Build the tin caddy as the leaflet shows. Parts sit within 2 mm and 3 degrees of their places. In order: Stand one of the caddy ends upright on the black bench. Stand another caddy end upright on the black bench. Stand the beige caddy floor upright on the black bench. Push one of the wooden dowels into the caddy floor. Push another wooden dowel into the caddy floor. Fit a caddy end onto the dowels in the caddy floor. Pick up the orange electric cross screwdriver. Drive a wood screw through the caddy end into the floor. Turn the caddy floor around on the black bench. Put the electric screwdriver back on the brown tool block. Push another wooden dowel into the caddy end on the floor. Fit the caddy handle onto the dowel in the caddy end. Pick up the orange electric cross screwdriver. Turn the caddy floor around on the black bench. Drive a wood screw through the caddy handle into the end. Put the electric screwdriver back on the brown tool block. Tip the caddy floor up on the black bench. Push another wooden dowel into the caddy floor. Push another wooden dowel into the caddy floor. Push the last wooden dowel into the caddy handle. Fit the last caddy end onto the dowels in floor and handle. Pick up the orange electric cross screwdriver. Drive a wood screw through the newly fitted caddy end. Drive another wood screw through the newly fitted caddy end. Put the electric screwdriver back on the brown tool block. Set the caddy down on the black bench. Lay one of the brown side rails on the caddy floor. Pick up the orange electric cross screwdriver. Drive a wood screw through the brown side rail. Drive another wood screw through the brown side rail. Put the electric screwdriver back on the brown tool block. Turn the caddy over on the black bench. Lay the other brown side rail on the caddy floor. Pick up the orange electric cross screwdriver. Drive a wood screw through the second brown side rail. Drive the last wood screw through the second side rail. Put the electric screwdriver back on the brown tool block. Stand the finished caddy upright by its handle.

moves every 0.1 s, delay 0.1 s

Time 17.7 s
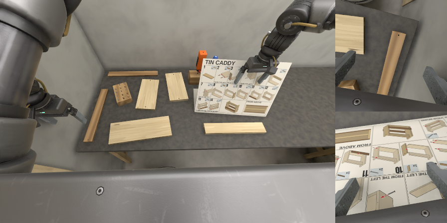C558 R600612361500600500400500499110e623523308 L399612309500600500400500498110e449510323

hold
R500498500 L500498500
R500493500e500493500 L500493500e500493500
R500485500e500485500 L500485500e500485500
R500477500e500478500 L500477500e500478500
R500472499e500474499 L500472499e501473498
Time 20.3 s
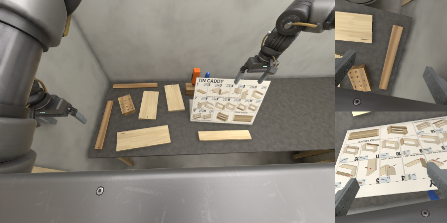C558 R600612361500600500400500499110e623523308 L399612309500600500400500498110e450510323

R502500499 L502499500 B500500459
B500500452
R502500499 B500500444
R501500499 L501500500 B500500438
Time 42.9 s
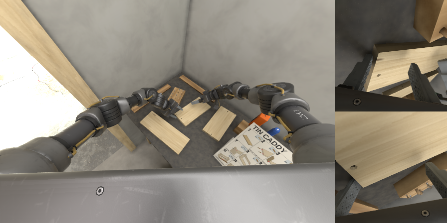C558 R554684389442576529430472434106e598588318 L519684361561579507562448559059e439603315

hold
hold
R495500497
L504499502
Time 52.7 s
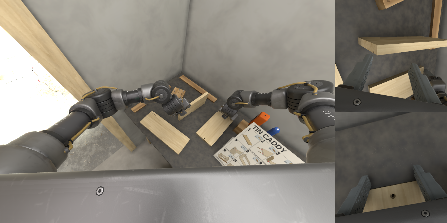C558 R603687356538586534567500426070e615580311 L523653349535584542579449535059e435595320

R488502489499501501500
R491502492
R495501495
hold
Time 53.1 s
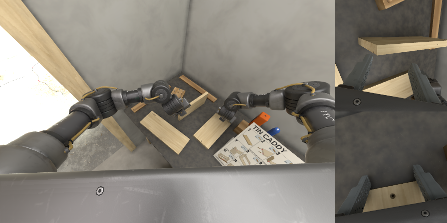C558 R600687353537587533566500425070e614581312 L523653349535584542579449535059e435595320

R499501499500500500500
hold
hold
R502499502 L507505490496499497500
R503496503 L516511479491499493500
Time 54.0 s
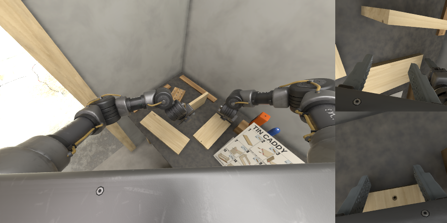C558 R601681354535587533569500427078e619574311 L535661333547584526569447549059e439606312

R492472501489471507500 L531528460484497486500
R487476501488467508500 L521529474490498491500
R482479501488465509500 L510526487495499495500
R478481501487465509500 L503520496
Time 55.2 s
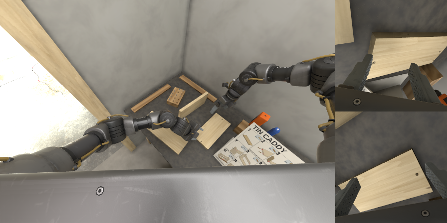C558 R579668354478597489584525549106e613561319 L546676319560579512557448563059e441617302

R499526498497491502500e482525506
R500519498
R500510500
R500504500
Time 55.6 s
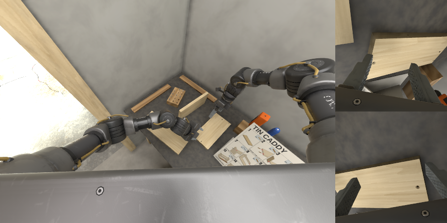C558 R578677354477596482577529557106e607568320 L546677319560579512557448563059e441617302

hold
hold
R500505499 L500505500
R501510498 L501510499500499500500
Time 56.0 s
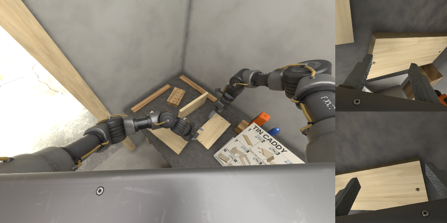C558 R579678354477596483577529557106e607569320 L546677319560579512558447563059e441617302

R501514498 L501514498
R500514499500500501500 L500514499
R499513500 L500513500
R499510500 L500509500
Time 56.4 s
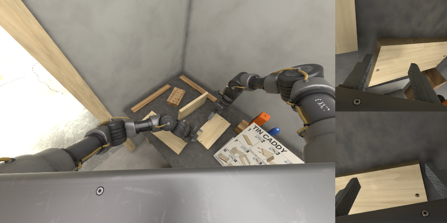C558 R579684353476596483577530557106e605573320 L546683318560579512557448563059e442619300

L500505500
hold
R499500500 L501500500
R498500498 L502500502
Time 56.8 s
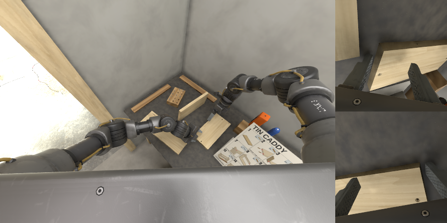C558 R579685353476596483577530557106e605574320 L546684318560579512557448563059e442619299

R496500497 L504500504
R496500496 L504500505
R496500496 L504500504
R496500496 L504500503
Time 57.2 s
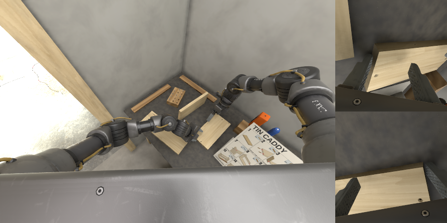C558 R578685352477596483577529557107e606574320 L547684320559580512557448563059e444619300

hold
hold
hold
R496497497 L503496503
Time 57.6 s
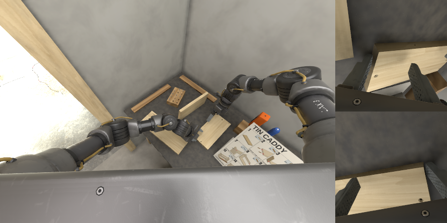C558 R577685352477596484577528557107e606574320 L548684320559580511558449564059e445618300

R496493497 L503492503
R496487497 L503485503
R496481496 L503479502
R496475497 L503473503
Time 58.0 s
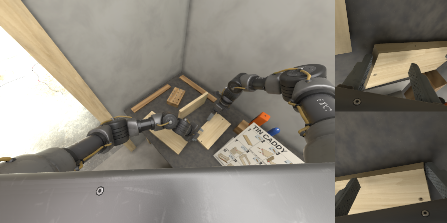C558 R577681352477596484577528557107e608570319 L547680319559580511558449564060e444617301

R495471498 L503470503
R496470497 L504468502
R499471494 L506470500
R505476487 L512474494
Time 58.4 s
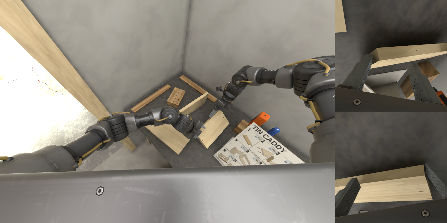C558 R578669352477596484577528557107e613562318 L548669319559580511558449564060e444615304

R511480481 L518479487
R515486476 L522485483
R515491476 L522489482
R514495477 L521493482
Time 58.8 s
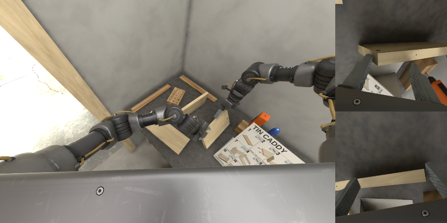C558 R584663345477596484577527557107e622557313 L554663312559580511558449564060e450614304

R512498479 L519496484
R511499480 L518499486
R510499481 L516498488
R507492486 L513491493
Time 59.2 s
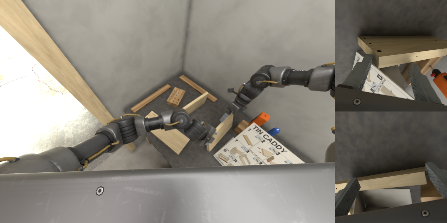C558 R589662339477596485577527558107e629556307 L560662306559580511558449564059e456615301

R502486493 L509484500e506493505
R496481508 L503479514
R490483519 L497480526
R488493524 L494491531
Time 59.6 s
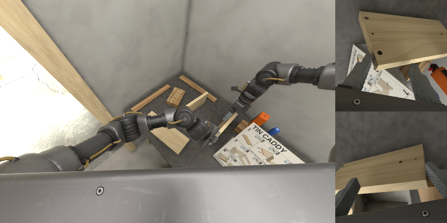C558 R589656343477596484577528557107e628553308 L560655310559580511558449563060e457611304

R489505522 L495503529
R492514513 L498512520
R495517505 L501513511
R496515499 L502512505
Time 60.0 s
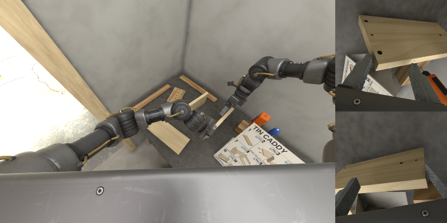C558 R588661349477596484577528557107e622555313 L559660316559580511558449564060e455611305

R496512497 L502509503
R495508496 L502507504
R496508496 L502506504
hold
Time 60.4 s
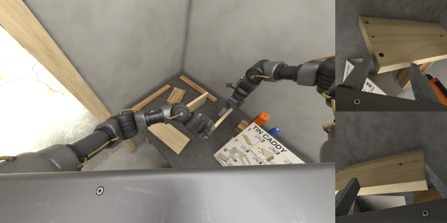C558 R588663349478596484577527558107e621557314 L559663316559580511558449564060e455612305

hold
hold
hold
R494503499 L500500506
R491504502 L498501508
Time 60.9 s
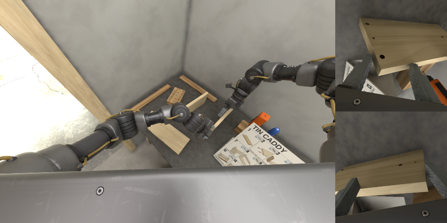C558 R588663349478596484577527557107e621558314 L559663316559580511558449564060e454612305

L499501508
R494503499 L501501505
hold
hold
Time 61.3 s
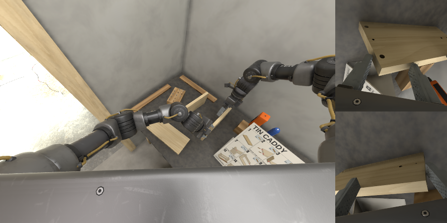C558 R587664351478596484577527557107e619558315 L558663318559580511557449564060e453612305

R499502498 L502500501
R501501501 L499499499
R504496503 L496495496
R505487505499501501500 L493489494
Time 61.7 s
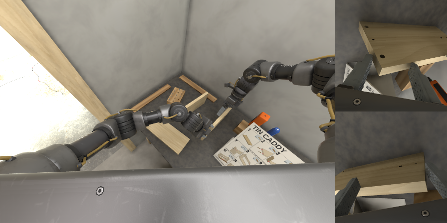C558 R587664351477596483577529557106e619558315 L557663317559580512557448563059e452612305

R502474503499502500500e503480499 L491479495500499499500
R493466496498505500500 L487473498498496499540
R476466484497511500500 L472481505493489497540
R460473473495518500500 L455495512488482496540
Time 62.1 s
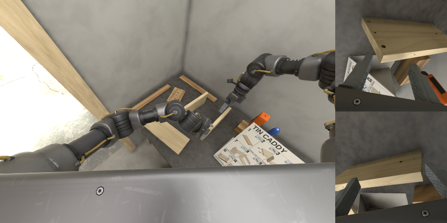C558 R586653351476595483580530553106e622551313 L553655316560579513554448566070e447612306

R448482466494523501500 L442506516484477494529
R442489463493525501500 L438509517483475493500
R441494462492525501500 L437511517482474493500
R441496461492526501500e495512504 L437512518482474493500
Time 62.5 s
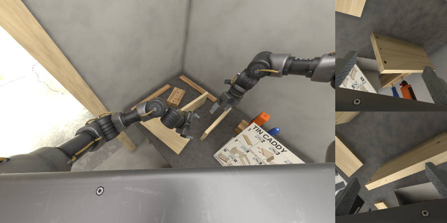C558 R566647338470594484591533523106e625553311 L530656323562577515525462589106e424619300

R442499462493526501500e490513507 L438512518482474494500
R442501461493526501500e485517510 L437512518482474494500
R442508462493526501500e479523513 L437511517483474493500
R444516464493525501500e473529515 L437512517483474493500
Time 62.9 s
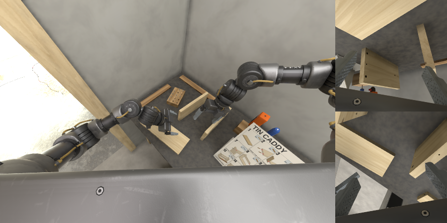C558 R539647321463592487592535482106e619559315 L502662331562576519483489598106e403621291

R447526466493524501500e468536514 L437511518482474494500
R450533468494523501500 L437511518482474494500
R452538468494522501500 L437512518482474494500
R455539470495520501500 L440513516484476494500
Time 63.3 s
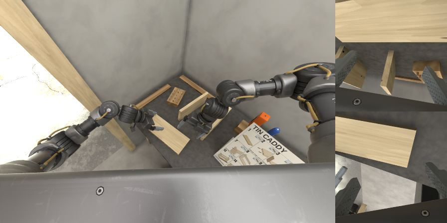C558 R521657310459591491583533455106e605576319 L480666337561576522454512588106e388619283

R464540475496517500500 L452517513487481495500
R475537483497512500500 L469522508492487496500
R488531491 L485523505496493498500
R497522498 L496518502
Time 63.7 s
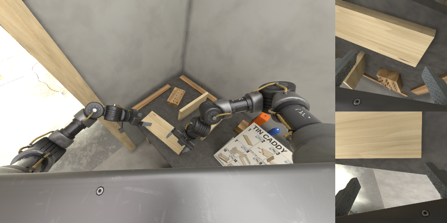C558 R508673301457590495571530437106e596592317 L463673342561576524436529571106e383619277

R501512500 L501510501
L501504499
hold
hold
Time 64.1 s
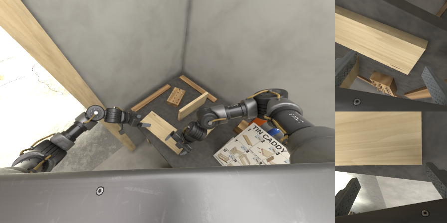C558 R507677301457590495571530437106e595594316 L462677343561576525435529570106e383619277

L500500500
hold
hold
R500505499 L501505499
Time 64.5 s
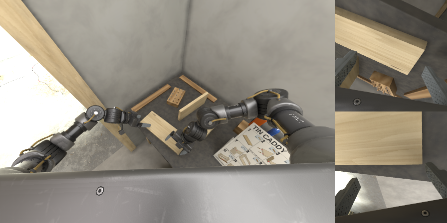C558 R507677301457590495571530437106e595594316 L462677343560576525435529570106e383619277

R500510499e500504498 L501510498
R500514499e500507496 L501514498
R500514499e500508495 L501514500
R500513499e500507496 L500513500
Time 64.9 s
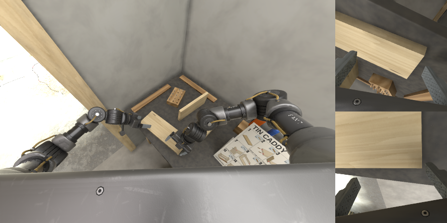C558 R507681301457590495571530437106e595597314 L463681342561576525435529570106e385621276

R500510500e500505497 L500509500500500501500
Re501503498 L500505499
hold
R499500501 L501501499
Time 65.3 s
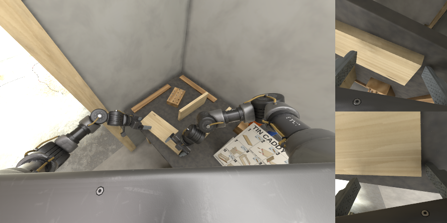C558 R507684300457590495571530437106e595598313 L463684342560576525435528570106e385622275

R498500502 L502500498
R496500504 L504500497
R495500504 L505500496
R496500504 L505500496
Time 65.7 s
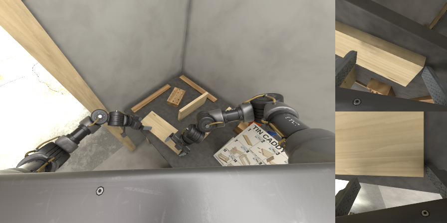C558 R506684301457590495571530437106e593598314 L464684341560576525435528570106e386622275

R496500504500501501500 L504500497
hold
hold
hold
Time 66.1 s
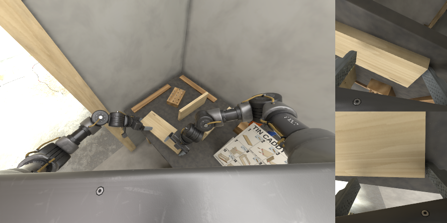C558 R506685302458590494571529436107e593598314 L464684341559577526434527570107e386622274

R496496503 L504497497
R497492503 L504493497
R497486503 L504486497
R497480503 L504481497
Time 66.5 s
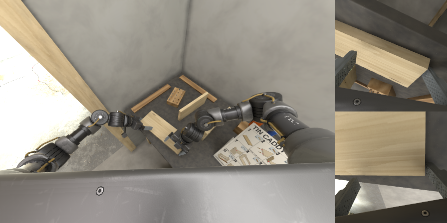C558 R506682302458591494571529436107e593597315 L464682341559577526434527570107e385622275

R496474502e500484510 L503475496
R495470502 L502471496
R496468503500500503500 L503470497
R499469505498500504500 L505471499
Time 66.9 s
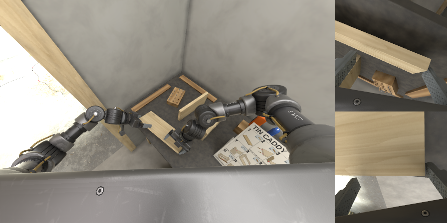C558 R506672301457590494571529436107e593590319 L464671341559577526434527570107e382619277

R504474511494500507500 L511476504
R509480517491501510500 L515481510
R513485522489501512500 L518486514
R514489523490501512500 L519490515
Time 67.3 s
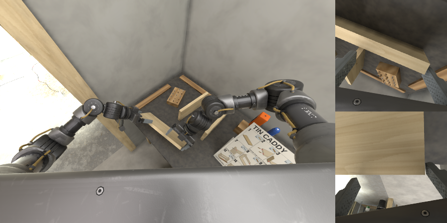C558 R510664306449584483568528432107e603584317 L468663345559577526434527570107e385616283

R513492523490500512500 L518493515
R513495522491500511500 L518495514
R512497522492501510500 L516498513
R512499520493501509500 L516500511
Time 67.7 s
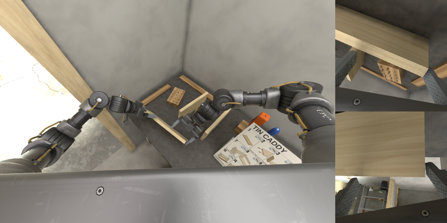C558 R516661313438573471565526428107e611583314 L473661352559577526434527570107e390616290

R510501519493501509500 L515502511
R509501518494501508500 L514502510
R506503515496501507500 L511502507
R503503511499501505500 L508503504
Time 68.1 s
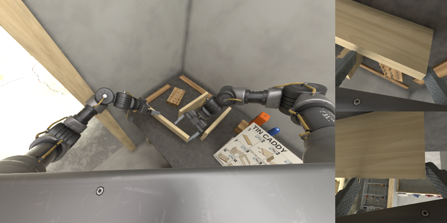C558 R520661319432563463562524425107e612583313 L477661356559577526434526570107e395615294

R500503507501501503500
hold
hold
hold
R499504506 L506504501
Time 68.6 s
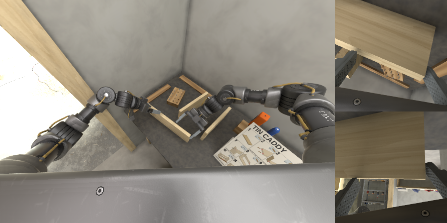C558 R521661320431562462562523425106e611583313 L478661357559576527434526570107e396615294

R501505508 L508505503
R501505508 L507505502
hold
R497505504 L503505498
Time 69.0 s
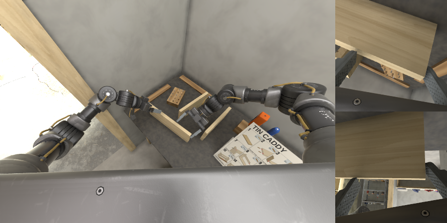C558 R522661321431562462562523425106e611583313 L479661359559576527434526570107e397615295

hold
hold
Re501498500
Re499490505
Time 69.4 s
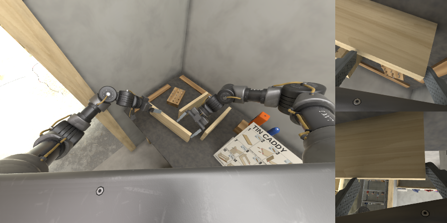C558 R522661321431562462562523425106e611582314 L479661359559576527434526571107e397615296

Re498486507
Re496486508
Re494486509
Re493486509
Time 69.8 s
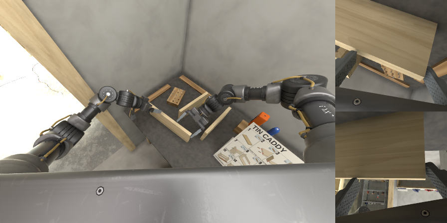C558 R522662321431562462562523425106e609575318 L479661359559576527434526571107e397615296

Re493487508
hold
hold
hold
